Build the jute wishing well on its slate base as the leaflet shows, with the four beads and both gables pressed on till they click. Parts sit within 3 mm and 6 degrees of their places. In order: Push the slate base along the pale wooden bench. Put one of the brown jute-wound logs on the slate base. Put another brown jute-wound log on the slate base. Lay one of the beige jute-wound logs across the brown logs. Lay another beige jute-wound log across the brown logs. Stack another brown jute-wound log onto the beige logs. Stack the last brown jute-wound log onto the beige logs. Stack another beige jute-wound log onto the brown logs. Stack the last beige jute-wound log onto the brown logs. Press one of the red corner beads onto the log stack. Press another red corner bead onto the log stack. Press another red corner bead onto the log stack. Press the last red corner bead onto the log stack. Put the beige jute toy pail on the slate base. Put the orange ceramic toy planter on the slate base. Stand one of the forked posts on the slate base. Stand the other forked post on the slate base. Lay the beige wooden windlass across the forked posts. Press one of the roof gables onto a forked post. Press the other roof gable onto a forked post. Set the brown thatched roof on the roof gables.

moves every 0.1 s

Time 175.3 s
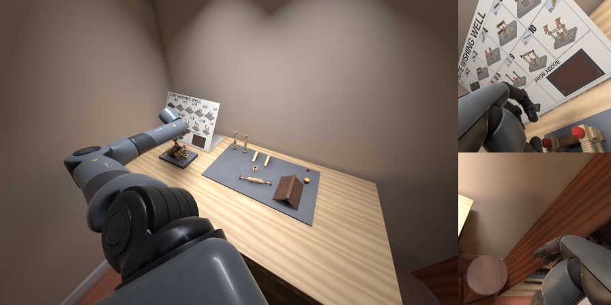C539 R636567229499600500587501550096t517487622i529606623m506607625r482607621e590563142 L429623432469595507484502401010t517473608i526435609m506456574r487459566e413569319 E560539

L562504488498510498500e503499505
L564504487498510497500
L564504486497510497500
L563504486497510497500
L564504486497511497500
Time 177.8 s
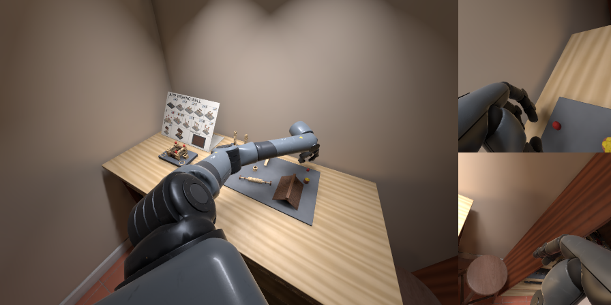C539 R636566229499600500587501550096t517487622i529606623m506607625r482607621e589563141 L599633393499600500410499457010t517473608i526435609m506456574r487459566e497585343 E560539

R499499501 L516514496500503499500
L504511499
hold
R500500500
hold
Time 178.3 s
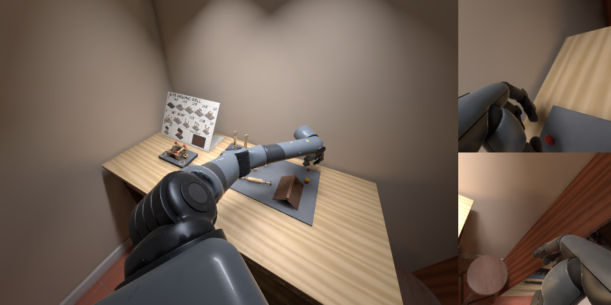C539 R636566229499600500587501550096t517487622i529606623m506607625r482607621e590563142 L604637392500600500408500460010t517473608i526435609m506456574r487459566e502586340 E560539

L500501500t500502500i500497500
R500500499 L500508500500500499500
L500515501
L499519501
L500519500
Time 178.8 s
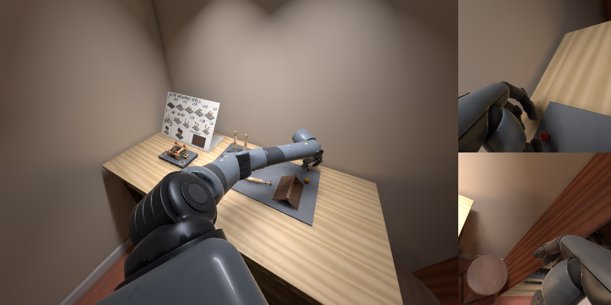C539 R636566229499600500587501550096t517487622i529606623m506607625r482607621e590563142 L604642392501600500409501460014t517474608i526433609m506456574r487459566e503587339 E560539

L500517500
L500512500
L499506499
L499502500
hold
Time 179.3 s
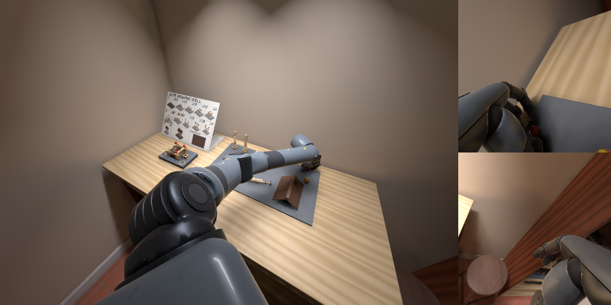C539 R636566229499600500587501550096t517487622i529606623m506607625r482607621e590563142 L604648392501600500409501460014t517474607i526432609m506456574r487459566e504589338 E560539

hold
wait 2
Lt500495500i500505500
hold
hold
Li500505500
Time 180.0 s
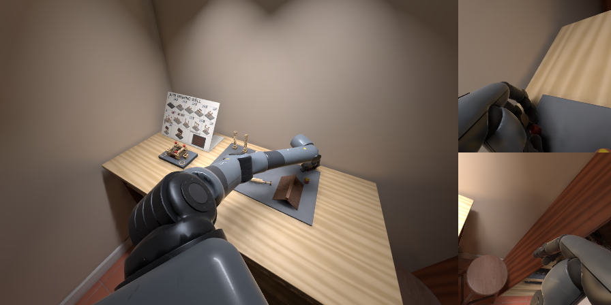C539 R636566229499600500587501550096t517487622i529606623m506607625r482607621e590563142 L604648392501600500409501460007t517470607i525437609m506456574r487459566e504589338 E560539

hold
Lt500499500i500505500
Lt500498500i500505500
Li500505500
L500499500t500501500i500501500
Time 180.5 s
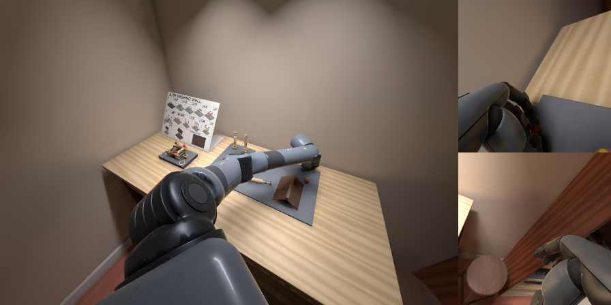C539 R636566229499600500587501550096t517487622i529606623m506607625r482607621e590563142 L604648392501600500409501460003t517469608i525443609m506456574r487459566e504589338 E560539

L499492500t500498499i500502498m500500498r500500499
L496483501t501495498i500504497m500500497r500500497
L483478503500499500500t501497498i500502498
L467478505500498500500t501497499i500502500m500500497r500500497
L450484508500497500500m500500497r500500497e445497515
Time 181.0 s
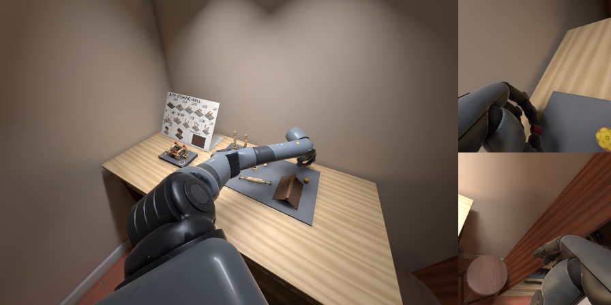C539 R636566229499600500587501550096t517487622i529606623m506607625r482607621e589563142 L594639394501600501409501458003t517469607i525443609m506456571r487459563e494588342 E560539

R499499501 L438491510500497500500t501497499i500503499m500500497
L434495510499497500500t501496499i500504498m500500497r500500497
L434494510499497500500t501495499i500505498m500500497
R500500499 L435494509499497500500i500505498m500500497r500499497
L434494508499497500500t501494498i500505497m500500497
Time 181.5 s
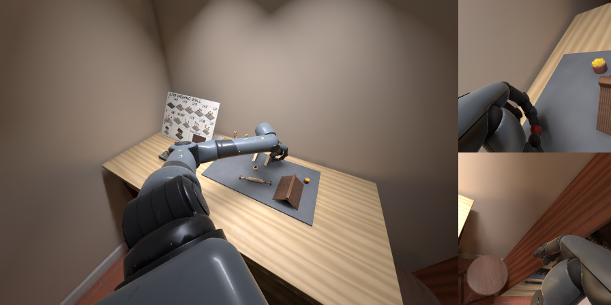C539 R636566229499600500587501550096t517487622i529606623m506607625r482607621e590563142 L562636399501600501412502453002t517468607i525444609m506456566r487459559e460583345 E560539

L434494509499497500500r500499498
L433494510500497500500t501493498i499506497m500499498r500499498
L434494509500497501500
L434493508499497501500
L435493509499496500500
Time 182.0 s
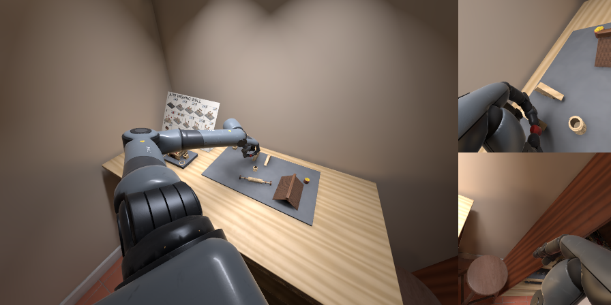C539 R636566229499600500587501550096t517487622i529606623m506607625r482607621e590563142 L527633404501600501415502448002t516467608i525444609m506455564r486458556e434567339 E560539

L435494509499496500500
L433495510499497501500
L432495510500496501500
L432494510500496501500
R500500500 L432494510499496501500
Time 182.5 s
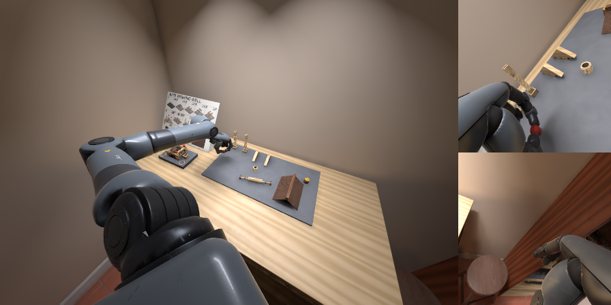C539 R636566229499600500587501550096t517487622i529606623m506607625r482607621e590563142 L488629410501600501419501441002t516467608i525444609m506455564r486458556e418566325 E560539

L432494510499496500500
L432494509500496500500e486505481
L432494509500496501500e491512484
L432494509500497501500e495515487
L434495508499497500500e497507492
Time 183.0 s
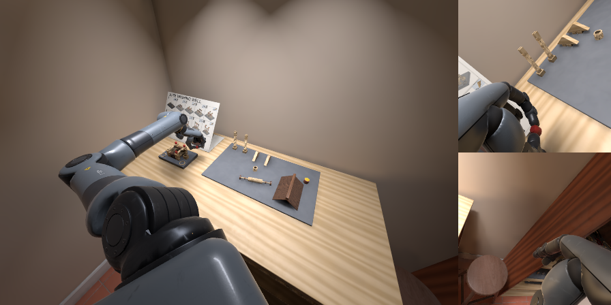C539 R636566229499600500587501550096t517487622i529606623m506607625r482607621e590563142 L455626415501600501423502437002t516467608i525444609m506455564r486458556e411572315 E560539

L435495508499496500500
R500500499 L436495509500496501500
L437496509500497501500
L441499508499497501500
L450505506499497501500
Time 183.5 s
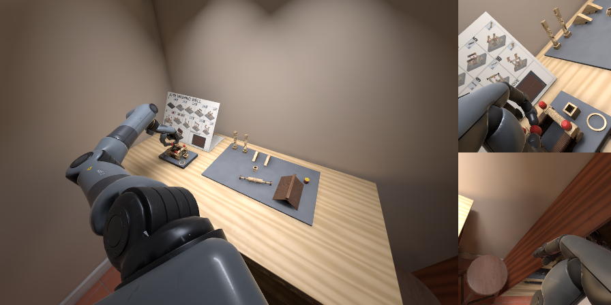C539 R636566229499600500587501550096t517487622i529606623m506607625r482607621e590563141 L418625420501600500427501432002t516467608i525444609m506455564r486458556e413572318 E560539

L470513504
L489517502
L499512501
hold
L500500500
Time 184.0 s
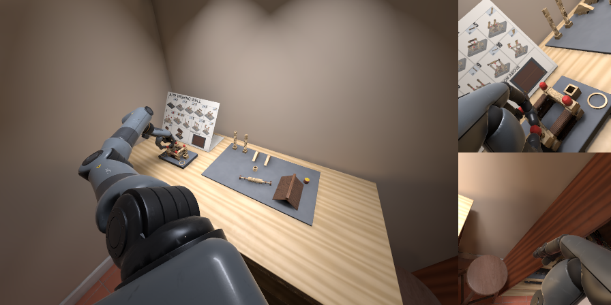C539 R636566229499600500587501550096t517487622i529606623m506607625r482607621e589563141 L413630421501600500428500431002t516467608i525444609m506455564r486458556e416574322 E560539

hold
L500500500501500500500
L500500500502500501500
R500500501 L498501499503500501500t503494498
L498502499
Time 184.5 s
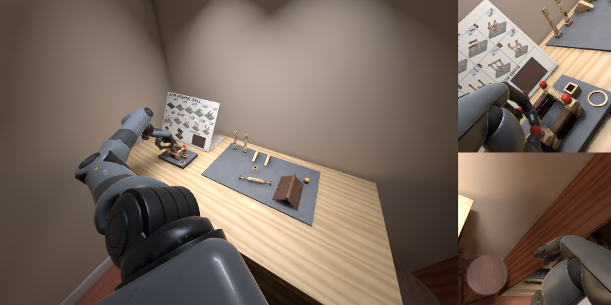C539 R636566229499600500587501550096t517487622i529606623m506607625r482607621e590563142 L412631421500600503428502431002t517467608i525444609m506455564r486458556e415574320 E560539

L499503500
L500504500
R500500499 L501504500
R500500499
hold
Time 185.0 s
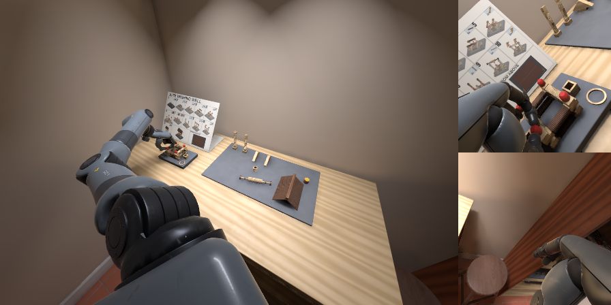C539 R636566229499600500587501550096t517487622i529606623m506607625r482607621e590563141 L413632421500600503428502431002t517468608i525444609m506455564r486458556e415575320 E560539

hold
L500501501
L500502501
L500502500
hold
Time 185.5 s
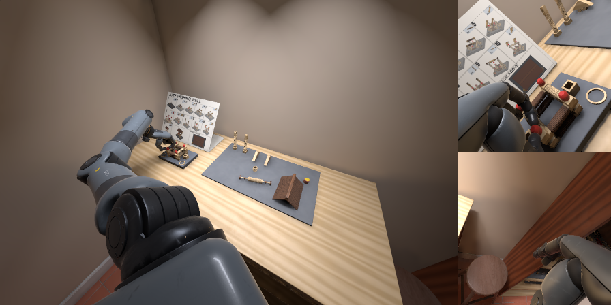C539 R636566229499600500587501550096t517487622i529606623m506607625r482607621e590563142 L412633421500600503428502431002t517468608i525444609m506455564r486458556e415575320 E560539

hold
hold
L500503501
L500505501
L500506500
L500506500
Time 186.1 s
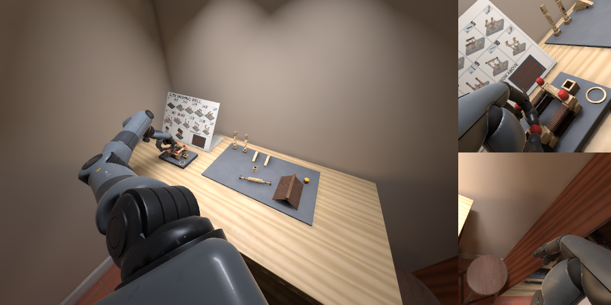C539 R636566229499600500587501550096t517487622i529606623m506607625r482607621e590563142 L413633421500600503428502431002t517468607i525444609m506455564r486458556e416576321 E560539

L500506501
hold
L500503500
L500500500
L500498501
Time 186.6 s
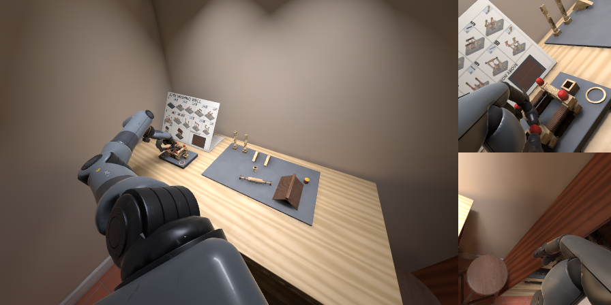C539 R636567229499600500587501550096t517487622i529606623m506607625r482607621e590563142 L413633421500600503428502431002t517468607i525444609m506455564r486458556e416576320 E560539

L500497501
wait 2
Lt501495498i499505498
R500500501 L499499500t500498499i500501499
Lt500501500i500499500e499496500
Li500499500
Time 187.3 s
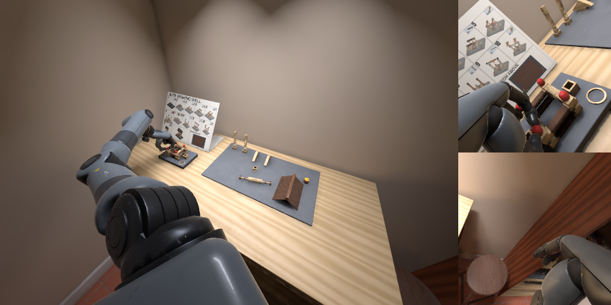C539 R636566229499600500587501550096t517487622i529606623m506607625r482607621e590563142 L412633421500600503428502431003t517469608i525443609m506455564r486458556e415575320 E560539

Lt500502500i500498500
Lt500503500i500498500
Lt500506499i501493499m500500502r500501502
Lt500504500m500501505r500501505
Lt500501500m500502507r500500506
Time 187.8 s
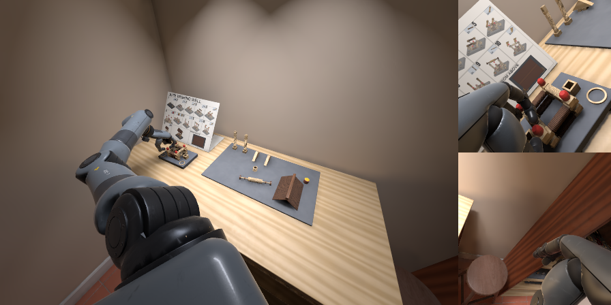C539 R636566229499600500587501550096t517487622i529606623m506607625r482607621e590563142 L412632421500600503428502431010t517473608i525438609m506455565r487458557e415575320 E560539

Lm500501507r500501506
Lm500500506r500501505
Lr500501504
hold
R500500499 L501500500m500500501
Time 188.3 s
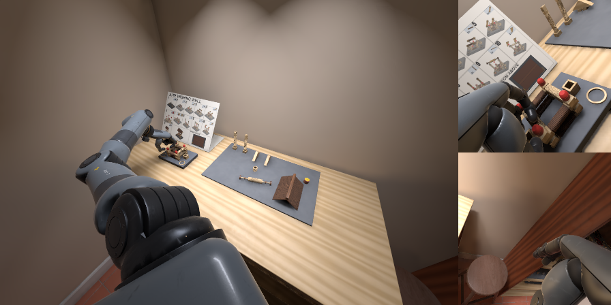C539 R636566229499600500587501550096t517487622i529606623m506607625r482607621e590563142 L412632421500600503428502431011t517473608i526435609m506456574r487460566e415575320 E560539

hold
L501499500
L500493500
L501486500
L508480498
L517479496500499500500
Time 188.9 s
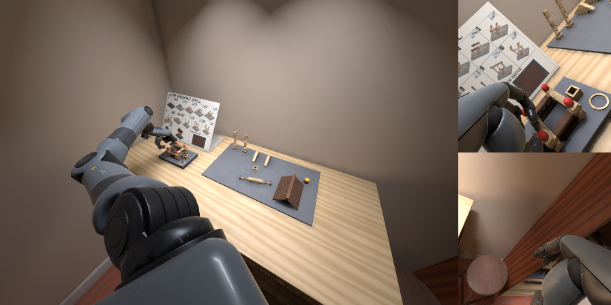C539 R636566229499600500587501550096t517487622i529606623m506607625r482607621e590563141 L414627420500600503428502431011t517473608i526435609m506456574r487459566e414573318 E560539

L534487491500498500500
L549499487499498500500
L558504486499498500500e493512482
L560505487500498499500e497514487
L560505487500498499500e502519491
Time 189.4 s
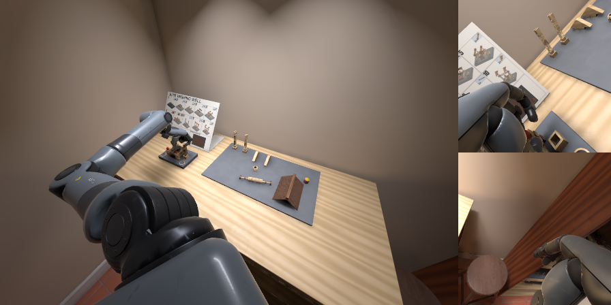C539 R636566229499600500587501550096t517487622i529606623m506607625r482607621e590563142 L440625414499600502431501428011t517473608i526435609m506456574r487459566e408575309 E560539

L560504487499498499500e505518496
L561504487500497499500e505511502
L561505487500497499500e504504505
L560505487499498499500
R500500501 L559504488499498499500
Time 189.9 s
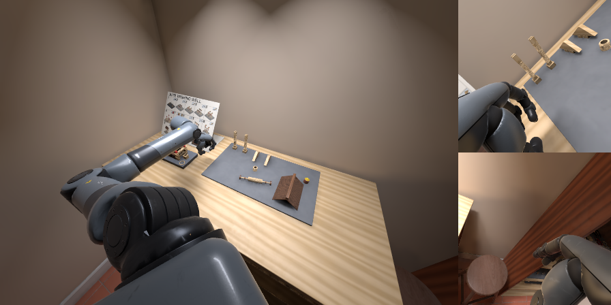C539 R636566229499600500587501550096t517487622i529606623m506607625r482607621e590563142 L472628406500600501434501425011t517473608i526435609m506456574r487459566e411581311 E560539

L560504488500497499500
L561505487500497500500
L561504487500498500500
R500500499 L561504487500498499500
L560505487500498499500
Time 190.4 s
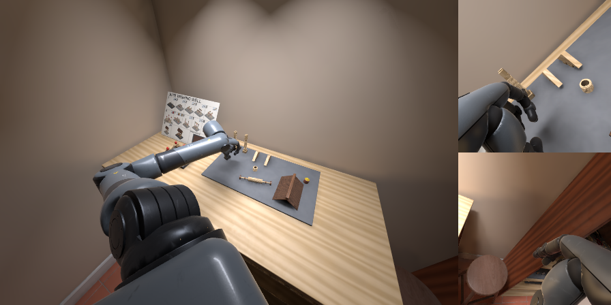C539 R636566229499600500587501550096t517487622i529606623m506607625r482607621e590563142 L502630400500600501437500422011t517473608i526435609m506456574r487459566e421585321 E560539

L560504487500498499500
L555504488500497499500
L547505490
L531510494
L514513497
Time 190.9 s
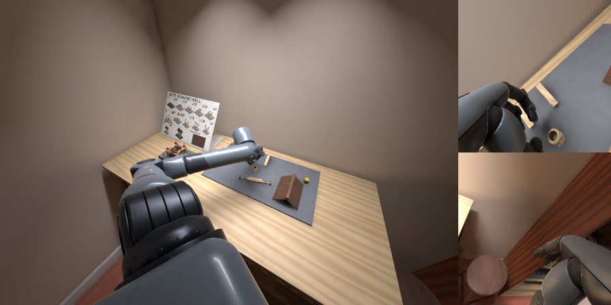C539 R636566229499600500587501550096t517487622i529606623m506607625r482607621e589563142 L531633393500600500441500420011t517473608i526435609m506456574r487459566e436590331 E560539

L503509499500499499500
hold
L499501500500500500500
hold
L501501499t500502499i500497500
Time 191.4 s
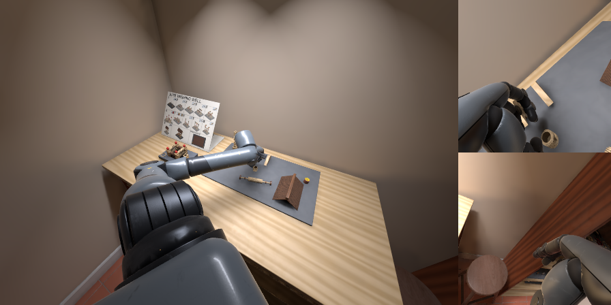C539 R636566229499600500587501550096t517487622i529606623m506607625r482607621e590563142 L533636393501600500441501419011t517473608i526435609m506456574r487459566e437592331 E560539

L501507500t500507501i501493500
L500515500499500500500
L499519500t500504500
L499519500
L499517500
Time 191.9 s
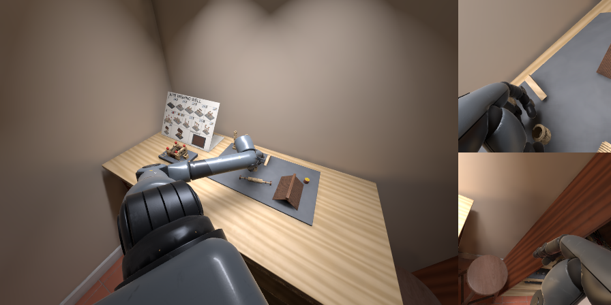C539 R636566229499600500587501550096t517487622i529606623m506607625r482607621e590563141 L533642393501600499441500419021t517479608i526428609m506456574r487459566e438594330 E560539

L500513500
L500507500
hold
hold
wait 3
L499500501
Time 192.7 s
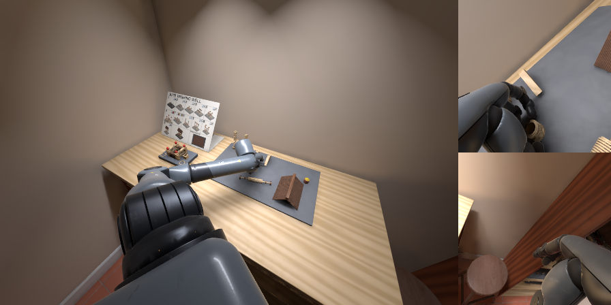C539 R636566229499600500587501550096t517487622i529606623m506607625r482607621e590563142 L533647393501600499441500419020t517479608i526428609m506456574r487459566e438596329 E560539

hold
hold
hold
Lt500495500i500505500
hold
hold
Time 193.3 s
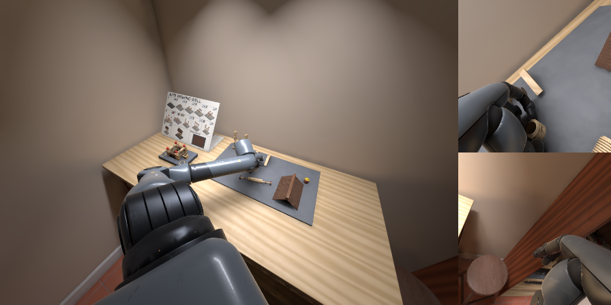C539 R636566229499600500587501550096t517487622i529606623m506607625r482607621e590563142 L532647393501600499441500419015t517475608i526432609m506456574r487459566e438596329 E560539

Li500505500
Lt500499500i500505500
Lt500498500
Lt500497500i500505500
Lt500501500i500501500
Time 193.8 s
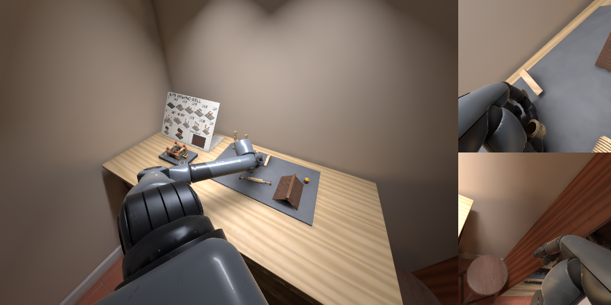C539 R636566229499600500587501550096t517487622i529606623m506607625r482607621e590563142 L532647393501600499441500419010t517473608i525438609m506456574r487459566e438596329 E560539

Lt500499499i500502499m500500499
Lt501496498i500504498m500500497r500500497
Lt501494498i500504498
Lt501494498i500506498m500500497r500500497
Lm500500497r500500497
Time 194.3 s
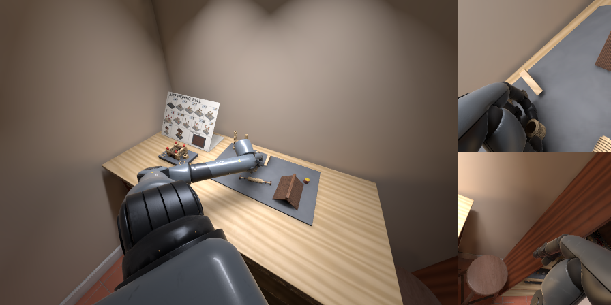C539 R636566229499600500587501550096t517487622i529606623m506607625r482607621e590563142 L532647393501600499441500419009t517472607i525438609m506456571r487459563e438596329 E560539

Lt500495499m500500497r500500497
Lm500500497
L500496500m500500497r500500497
L499489500
L490483501500503500500m500500497r500499497
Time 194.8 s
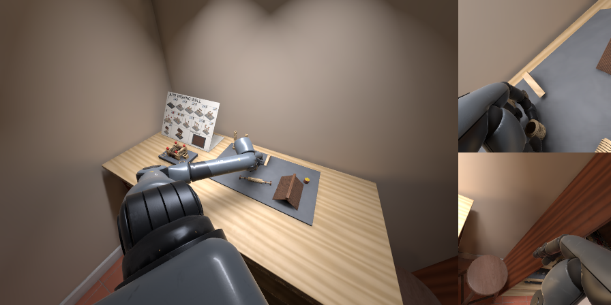C539 R636566229499600500587501550096t517487622i529606623m506607625r482607621e590563141 L532644393501600499441500420008t517472608i525438609m506456567r487459559e438595329 E560539

L476482504500506500500
L461486507501510500500
L447493509501513500500t502495498m500499498r500499499
L441497509500515500500
L439497508500516500500
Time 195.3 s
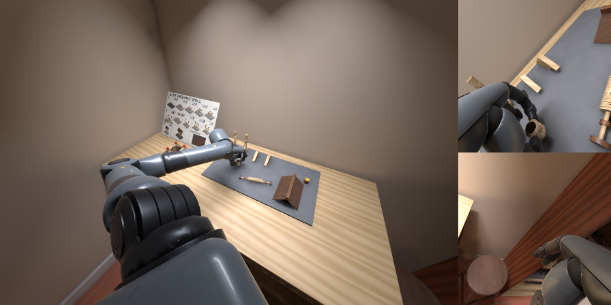C539 R636566229499600500587501550096t517487622i529606623m506607625r482607621e590563142 L507639397501600500424501435009t517472607i525438609m506455564r486458557e422583324 E560539

L441497507500516501500
L440497506500516501500
L439497506499515500500
L438497506499515500500
L439498505499516501500
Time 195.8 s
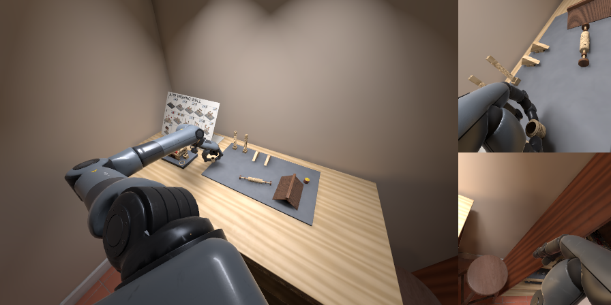C539 R636566229499600500587501550096t517487622i529606623m506607625r482607621e590563142 L477637401501600501410502456009t517472607i525438609m506455563r486458557e412576315 E560539

L439498505499516501500
L440498505499516501500
L439498505499516501500
L443500504498515500500
L449502504498513500500
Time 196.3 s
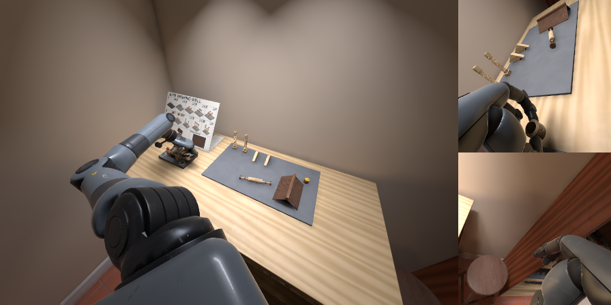C539 R636566229499600500587501550096t517487622i529606623m506607625r482607621e590563142 L442636405502600501401502487009t517472607i525438609m506455563r486458557e413577316 E560539

L464507503499510501500
L482515501
R501500499 L494515500
L499508499i499507497r500499500
hold
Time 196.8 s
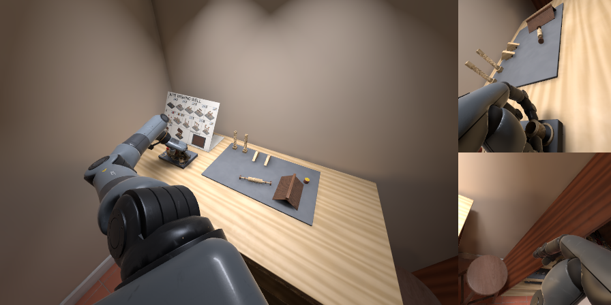C539 R636566229499600500587501550096t517487622i529606623m506607625r482607621e590563141 L435641405501600500400501493009t517472607i525438609m506455563r486457557e417578321 E560539

hold
hold
L500501499
L500503498
L500504498
L500504499
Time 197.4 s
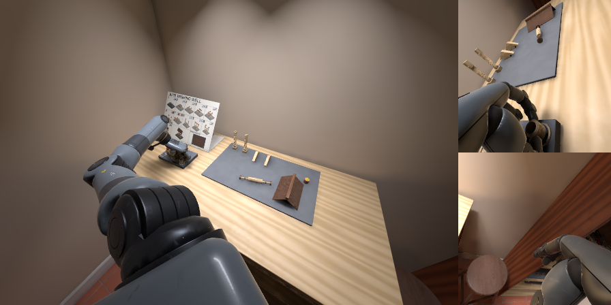C539 R636566229499600500587501550096t517487622i529606623m506607625r482607621e590563141 L435642405501600500400501493009t517472607i525438609m506455563r486457557e417579320 E560539

L500505500
L500505500
L501503500
hold
hold
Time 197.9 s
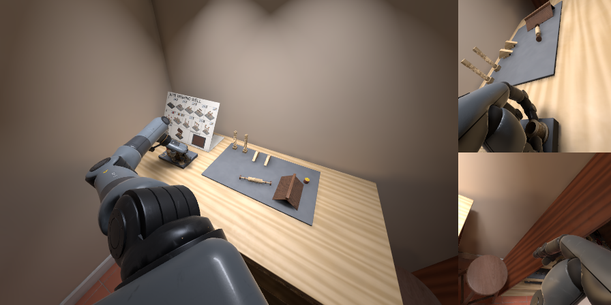C539 R636566229499600500587501550096t517487622i529606623m506607625r482607621e590563141 L435643405501600500400501493009t517472607i525438609m506455563r486457557e418580321 E560539

hold
hold
Lt501497499i500505497
Lt500499500i500502499
Lt500501500i500499500
Lt500501500i500499500
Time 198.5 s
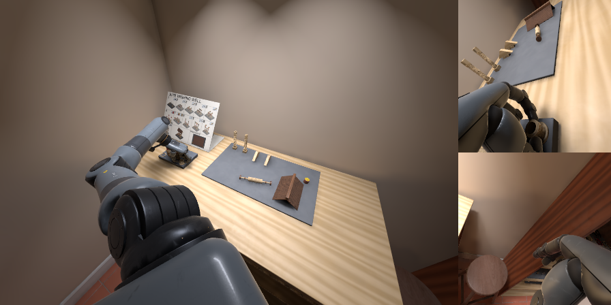C539 R636566229499600500587501550096t517487622i529606623m506607625r482607621e590563142 L435643405501600500400501493010t517473608i525437609m506455563r486457557e418580321 E560539

Lt500502500i500498500
Lt500503500i500498500
Lt500506501i501494500m500500502r500501501
Lt500504500m500501506r500501505
Lt500501500m500502507
Li500499500m500501507r500501505
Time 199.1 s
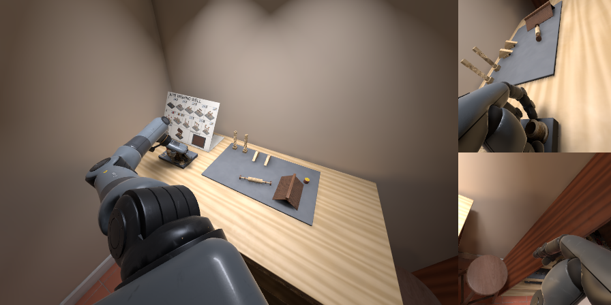C539 R636566229499600500587501550096t517487622i529606623m506607625r482607621e590563141 L435644405501600500400501493018t517478608i526431609m506457568r487458560e418580321 E560539

Lm500500506r500501505
Lm500499504
Lr500501503
Lr500501502
Lm500500501
L500499500
